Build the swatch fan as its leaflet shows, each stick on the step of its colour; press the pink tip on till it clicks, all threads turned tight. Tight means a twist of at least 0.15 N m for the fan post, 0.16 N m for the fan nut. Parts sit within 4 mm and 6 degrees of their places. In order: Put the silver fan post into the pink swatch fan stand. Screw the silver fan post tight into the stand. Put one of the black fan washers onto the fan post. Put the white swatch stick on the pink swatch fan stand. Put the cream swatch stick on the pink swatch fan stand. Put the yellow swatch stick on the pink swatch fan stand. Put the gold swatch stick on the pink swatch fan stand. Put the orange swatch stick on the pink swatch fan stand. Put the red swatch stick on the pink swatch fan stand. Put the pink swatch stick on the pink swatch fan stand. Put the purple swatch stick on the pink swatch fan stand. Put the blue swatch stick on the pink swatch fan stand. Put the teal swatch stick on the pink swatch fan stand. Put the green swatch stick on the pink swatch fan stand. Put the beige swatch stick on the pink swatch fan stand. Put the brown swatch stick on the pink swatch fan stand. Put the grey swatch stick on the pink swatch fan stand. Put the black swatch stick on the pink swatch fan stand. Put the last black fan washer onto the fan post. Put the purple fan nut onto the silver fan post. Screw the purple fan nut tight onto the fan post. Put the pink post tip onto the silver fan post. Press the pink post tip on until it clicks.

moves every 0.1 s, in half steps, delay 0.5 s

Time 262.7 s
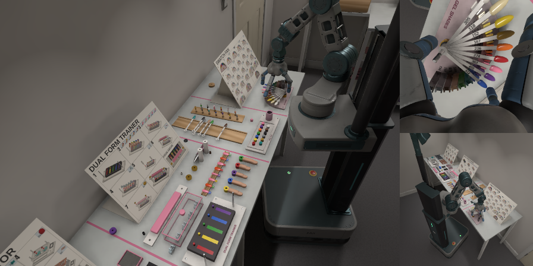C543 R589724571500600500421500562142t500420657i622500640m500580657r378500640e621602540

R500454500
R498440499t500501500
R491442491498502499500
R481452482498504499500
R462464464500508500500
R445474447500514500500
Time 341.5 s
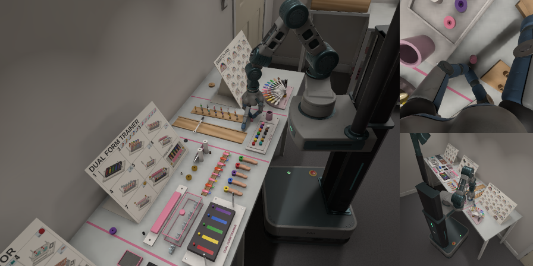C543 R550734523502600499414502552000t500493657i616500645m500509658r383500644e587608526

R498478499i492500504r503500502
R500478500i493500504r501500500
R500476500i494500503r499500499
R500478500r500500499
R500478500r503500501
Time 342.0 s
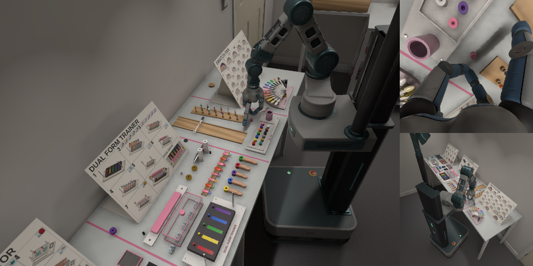C543 R550727523502600499414502552000t500494657i605500652m500508657r394500652e592604526

R500478500r505500502
R500478500r507500503
R500480500
R499484502r504500502
R500490500
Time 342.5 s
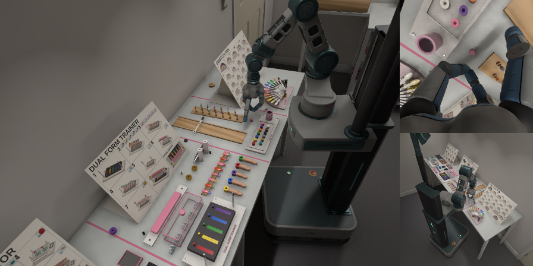C543 R550722523502600499414502552000t500494657i598500656m500508657r395500652e596602526

hold
hold
hold
R499500502499502502500
R496500502499504502500
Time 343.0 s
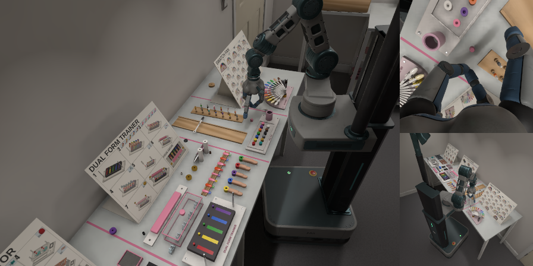C543 R551717523502600499414502552000t500494657i597500656m500508657r402500655e599600526

R494500505500508500500
R490500508500512500500
R487500508500516500500
R485500511500518500500
R479500512500520500500
R475500512500522500500
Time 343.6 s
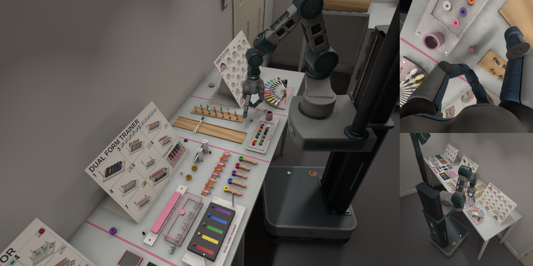C543 R550716523501600499415502553000t500494657i597500656m500508657r403500656e600600527

R469500505501516498500
R464500499501510498500
R459500496502508501500
R462500495
R465500488500498500500
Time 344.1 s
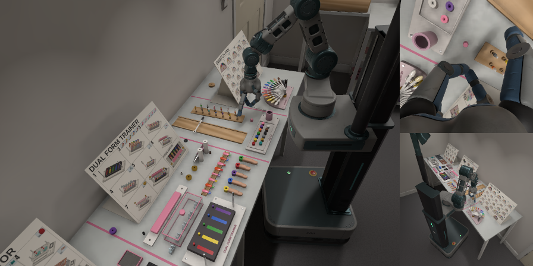C543 R546717526501600498424502565000t500494657i597500656m500508657r403500656e597601528

R467500481500492500500
R467500477499488502500e479512492
R471498475499484502500e484510491
R480500473499480502500e487506491
R484500474500478500500
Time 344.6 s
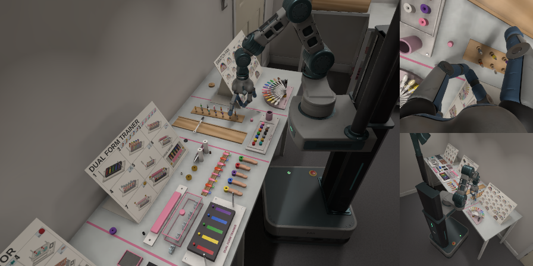C543 R537717526502600499431502573000t500494657i597500656m500508657r403500656e589603528

R492500477500478500500
R496500478500480500500
R499500480500484500500
R500500486500488500500
R500500490499490502500
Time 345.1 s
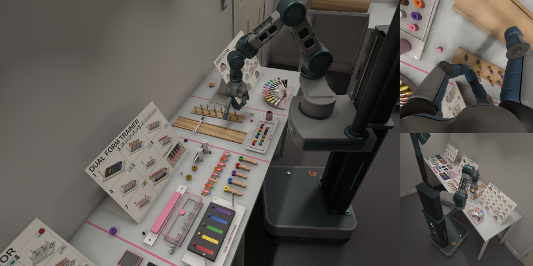C543 R529716520501600498423502564000t500494657i597500656m500508657r403500656e584605526

R499500494
R500500497500498500500
hold
hold
hold
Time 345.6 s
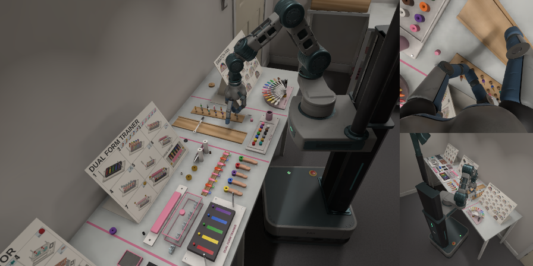C543 R528716514502600499413502549000t500494657i597500656m500508657r403500656e582605523

R500500497500498500500
R501500496500496500500
R501500491500492500500
R500498486500488500500
R499498480500482500500
R502500477500478500500
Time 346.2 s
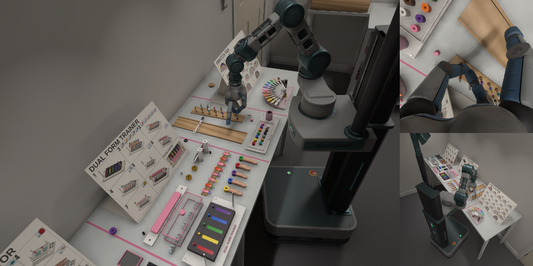C543 R528716514501600499412502548000t500494657i597500656m500508657r403500656e582605523

R501500474500478500500
R501500471500478500500
R500500468498478499500
R499500467497478500500
R497500466499478502500
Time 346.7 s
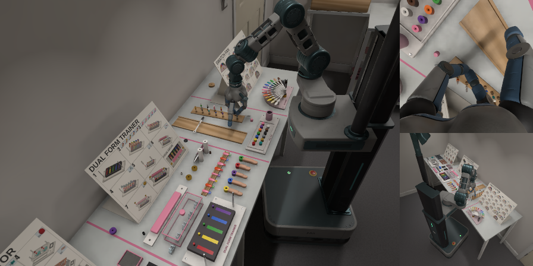C543 R528716510502600499407502537000t500494657i597500656m500508657r403500656e581605522

R495500465500480500500
R488500462500486500500
R482500460
R477500460500498500500
R476500461500498500500e481514482
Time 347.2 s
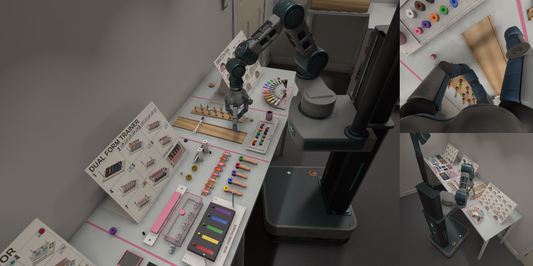C543 R528716502502600498401502517000t500494657i597500656m500508657r403500656e580605518

R478498462
R483498466500498500500
R483500471
R486502478499498502500
R490500486
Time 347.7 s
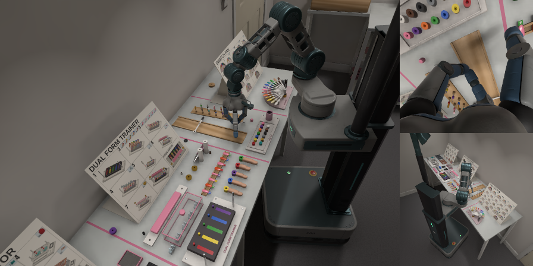C543 R525716492502600499400502508000t500494657i597500656m500508657r403500656e576606515

R494498491
hold
hold
hold
R500498500
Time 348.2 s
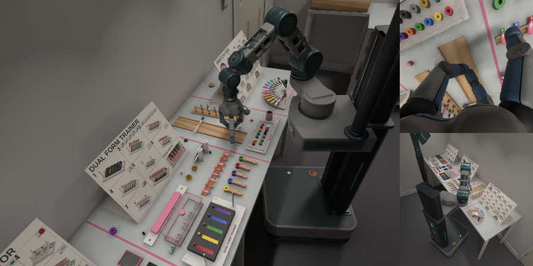C543 R519716483501600499400502506000t500494657i597500656m500508657r403500656e571609510

R500494500501500498500
R500490500
R500490500
R500492500
R500494500
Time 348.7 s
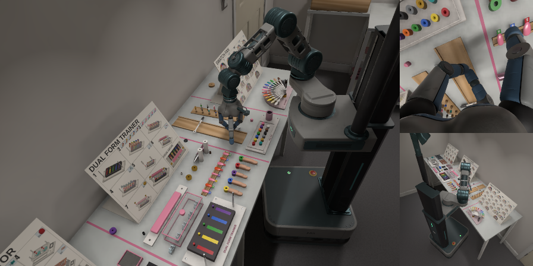C543 R519716483501600499400501506000t500494657i597500656m500508657r403500656e571609510

R500496500
hold
hold
hold
R499498502
